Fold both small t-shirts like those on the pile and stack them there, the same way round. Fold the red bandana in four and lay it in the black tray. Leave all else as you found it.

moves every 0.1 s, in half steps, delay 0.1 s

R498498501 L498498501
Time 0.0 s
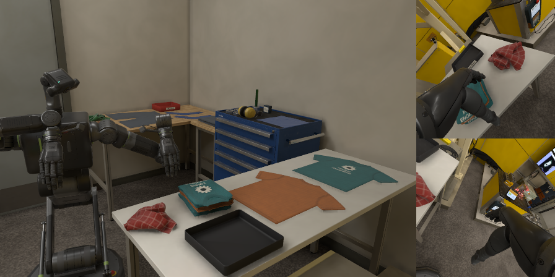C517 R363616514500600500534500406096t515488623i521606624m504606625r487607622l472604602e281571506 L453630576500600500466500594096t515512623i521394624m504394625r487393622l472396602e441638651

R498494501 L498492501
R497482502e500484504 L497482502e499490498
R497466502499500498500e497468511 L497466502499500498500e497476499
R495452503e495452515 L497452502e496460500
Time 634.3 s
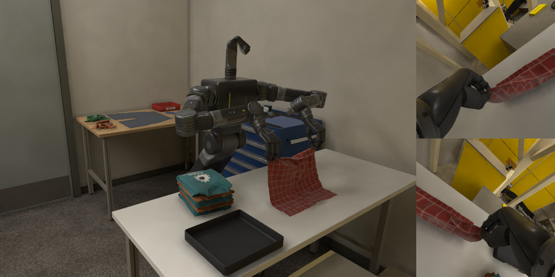C517 R569612567505600495559493419000t517546622i522558626m504554625r487551621l472553610e477573566 L629613611504600495442507581000t518454621i523441626m504446624r487448622l472447609e659568699

R479528528e489508504 L481528527
R483526526 L481526527
R481528527 L481528527
R482526524 L482526524
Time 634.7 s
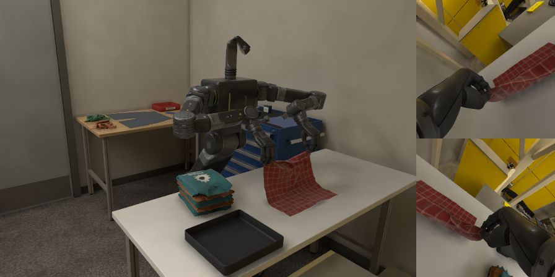C517 R565619573505600495559493419000t517546622i522558626m504554625r487551621l472553610e474576567 L625619617504600495442507581000t518454621i523441626m504446624r487448622l472447609e659570702

R482526524 L482524524
R482524524 L482524524
R482524524501500502500 L483524523
R485522522 L484522521
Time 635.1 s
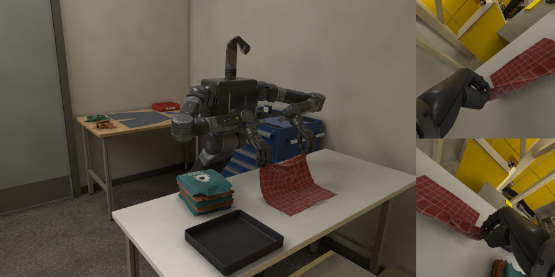C517 R561624578504600495559493419000t517546622i522558626m504554625r487551621l472553610e472579568 L622624622504600495442507581000t518454621i523441626m504446624r487448622l472447609e659574704

R484524521 L484522521
R486522520 L484520521
R486520520 L486520520503500501500
R488518519 L488518519
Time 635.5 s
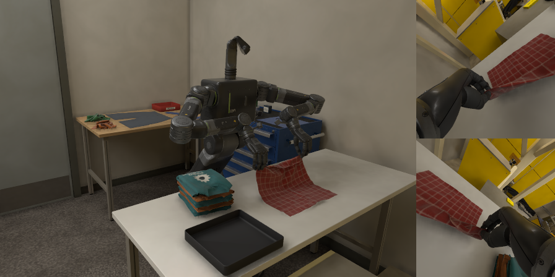C517 R559629582504600495559494419000t517546622i522558626m504554625r487551621l472553610e471582569 L619629625504600495442506581000t518454621i523441626m504446624r487448622l472447609e658576705

R487518517501500502500 L487518517
R488516516 L488516516
R489514513 L489514513
L493510508
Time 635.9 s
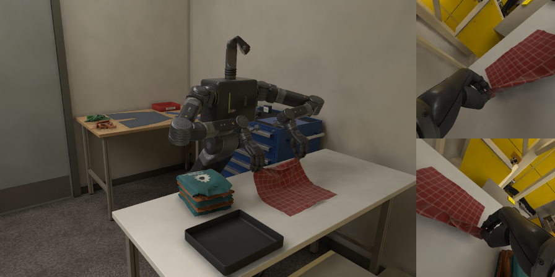C517 R556632585503600496559495419000t517546622i522558626m504554625r487551621l472553610e470584570 L617633629504600496442506581000t518454621i523441626m504446624r487448622l472447609e658579706

hold
R498498501
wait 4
R503500501
hold
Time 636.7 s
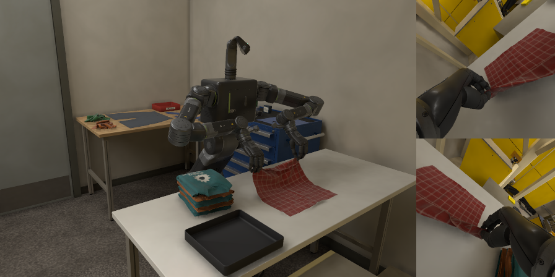C517 R556633585503600496559495419000t517546622i522558626m504554625r487551621l472553610e470585570 L616633629504600496442506581000t518454621i523441626m504446624r487448622l472447609e657579706

hold
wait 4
R505496493503500501500e504490495 L506496494501498502500
R510496485504500502500e505486493 L511494487
R515496478505500504500 L516494479504500502500
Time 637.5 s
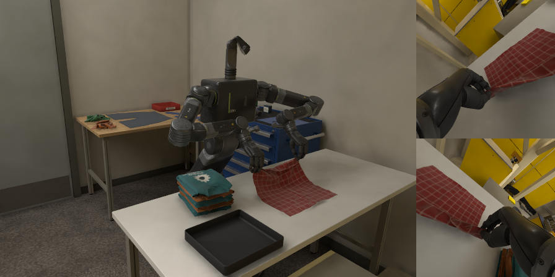C517 R557633584503600497559496419000t517546622i522558626m504554625r487551621l472553610e470583569 L617633628503600496441505581000t518454621i523441626m504446624r487448622l472447609e658579706

R517496477505500504500 L517496477
R518494476506500503500 L519496477504500502500
R517494474506500503500 L521496476504500502500
R519496473506500503500 L522496474504500502500e502486487
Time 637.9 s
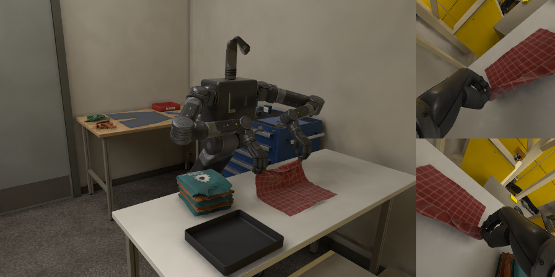C517 R560632580500600501559501419000t517546622i522558626m504554625r487551621l472553610e472582568 L620632624501600499441502581000t518454621i523441626m504446624r487448622l472447609e658577704

R521498472507500505500 L521498472504500502500
R521498472507500505500 L521498472504500502500
R522496469507500505500 L523496471502500503500
R522498469507500505500 L523498471502500503500
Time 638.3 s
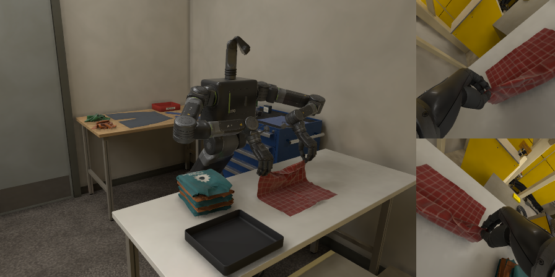C517 R564632574496600506559507419000t517546622i522558626m504554625r487551621l472553610e476581567 L625632618499600502441498581000t518454621i523441626m504446624r487448622l472447609e658576701

R522500469506500506500 L523500471504500502500
R522504469506500506500 L523504471
R522508469506500503500 L524508470
R522512469506500503500e524496498 L524514470501500502500
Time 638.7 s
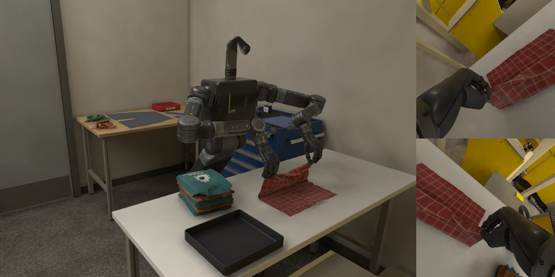C517 R569633568492599511558513420000t517546622i522558626m504554625r487551621l472553610e480580567 L630633612498600504442496581000t518454621i523441626m504446624r487448622l472447609e657576698

R522518469506500503500 L523518471
R522522469505502504500 L521522472
R523526471506500506500 L522526474500500500500
R521524472506500506500 L522526474503500501500
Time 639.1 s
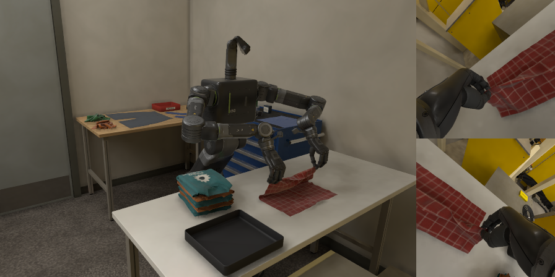C517 R573637561489598515558518420000t517546622i522558626m504554625r487551621l472553610e486581567 L635637606497600504442495581000t518454621i523441626m504446624r487448622l472447609e656578695

R519524473506500503500 L522526474e494504478
R517526474505500501500 L520526475
R516526475504500502500 L517524477497500499500
R517526477502500503500 L516526479
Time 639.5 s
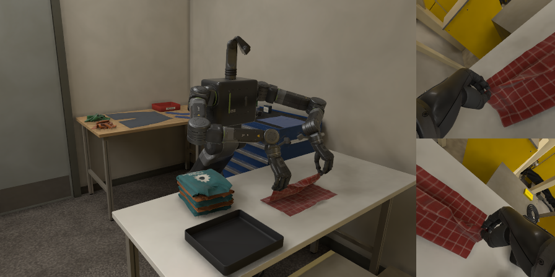C517 R577642557487597519557523421000t517546622i522558626m504554625r487551621l472553610e490582567 L639642601496600506442493581000t518454621i523441626m504446624r487448622l472447609e655578691

R514526480 L517528481496498498500
R515526482503500501500 L515528482
R512526481 L514528485496500498500
R511524482501500502500 L510522485
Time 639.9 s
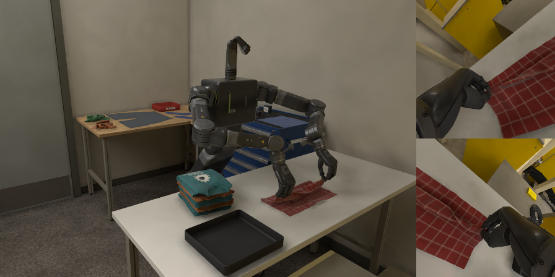C517 R581648552485596522557526422000t517546621i522558626m504554625r487551621l472553610e496585568 L642649596497600504441495581000t518454621i523441626m504446624r487448622l472447609e654582688

R510524485 L508520491495500496500
R507522489 L507516492494500494500
R507522492498500497500 L506514494493500495500
R505520493495500496500 L503510494493500495500
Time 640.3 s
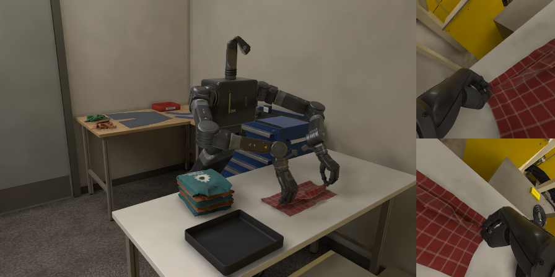C517 R583653549484596522557527422000t517546621i522558626m504554625r487551621l472553610e499587569 L644653594500600501441499581000t518454621i523441626m504446624r487448622l472447609e652585687

R505518493 L501508497493500495500
L499504498
hold
R498498501
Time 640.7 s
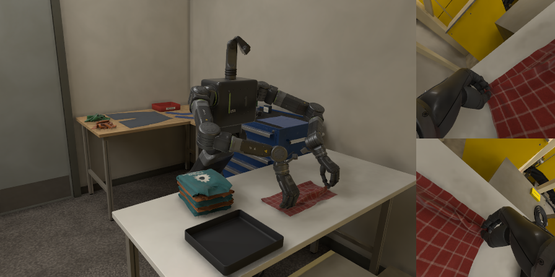C517 R584657547486597520557525422000t517546622i522558626m504554625r487551621l472553610e500588570 L645655593502600497442504581000t518454621i523441626m504446624r487448622l472447609e652586688

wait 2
R498500501497500499500 L497502502
R498502501496500498500 L498508504501500502500
R498502504495500496500 L496514505503500501500
R498502504495500496500e494498497 L497516506503500501500
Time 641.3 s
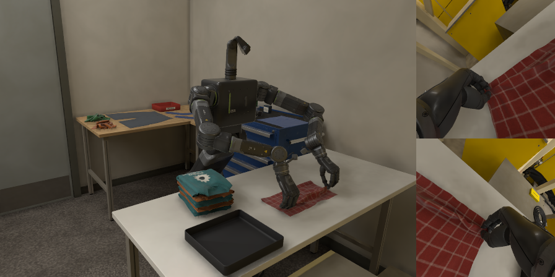C517 R584657547486597518557523421000t517546622i522558626m504554625r487551621l472553610e499589570 L645656593502600497442503581000t518454621i523441626m504446624r487448622l472447609e652587688

R498504504495500496500 L494516506503500501500e499500494
R497502502496500498500 L496514505
R497502502496500498500 L498512504501500502500
R498502501496500498500 L496512505
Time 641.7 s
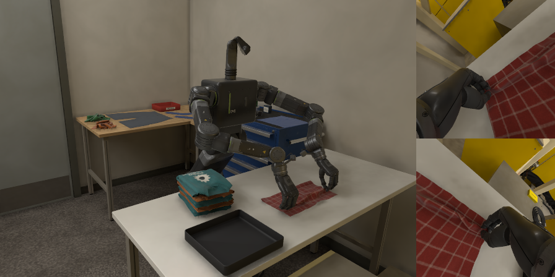C517 R584658547489598515558519421000t517546622i522558626m504554625r487551621l472553610e497589570 L644660594501600499442501581000t518454621i523441626m504446624r487448622l472447609e651587687

R498502501496500498500t500511495i499488495m500497498r500501500l500501500 L498506504501500502500t499490496i498513495m500503499r500499500l500499500
Rt499499500i499494498m500501500r500505500l500505500 Lt497502501i498506498m500498500r500495500l500495500
R498500501496500498500t498491503i499499500m500503501r500507500l501505500 L500500500t497511503i499501499m500496501r500493500l500494500
R500498500t498488503i499501500m500505501r500507500l501505499 L502500499t497512503i499500499m500495500r500493500l500494500
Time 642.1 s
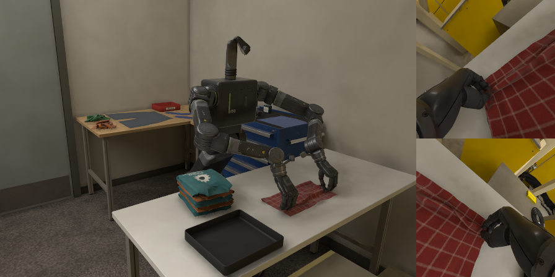C517 R584659547490599514558517420000t517546622i522558626m504554624r487552621l472554610e497589570 L644661594500600500442500581000t518454621i522441626m504445625r487447622l472445609e651588687

R502498499t498489503l500505500 L502500496t497514503i499496500m500494501r500494500l500494500
R502498499498500497500t500495501r500503500 L502498496m500497500
R502498499t500498500i500502500m500502500r500502500l500503500 L502498496t499511501i500496500m500496500r500496500l500495500
R499498498496500498500r500502500l500502500 L503500498m500498500
